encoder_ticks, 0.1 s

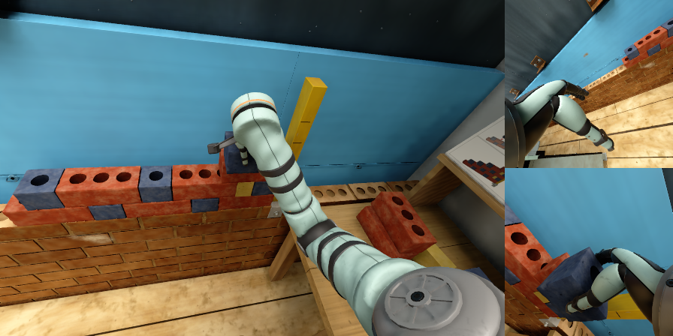R joints 44 32 4 120 64 -152 87, 547 -345 873, 3 -23 -97, 91 -39 12, 81, tips 12 -4 104, 18 92 100, 3 89 105. L joints -66 81 119 115 145 -104 47, 319 457 1119, 0 0 -100, -100 0 0, 81, tips 13 10 103, 18 -89 104, 3 -90 105. Torso joints 137. Base. Head -37 32. Camera 207 -54 1246, 50 -51 -70, -58 -80 17
2543,2411,2092,3419,2778,323,3035,81,12,-4,104,18,92,100,3,89,105,1295,2966,3407,3354,3701,866,2581,81,13,10,103,18,-89,104,3,-90,105,137,0,0,2048,1626,2413

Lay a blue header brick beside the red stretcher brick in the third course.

2622,2395,2009,3324,2711,381,3044,68,12,29,104,18,77,104,3,68,105,1296,2964,3405,3355,3702,867,2579,81,13,10,103,18,-89,104,3,-90,105,137,0,0,2048,1625,2414
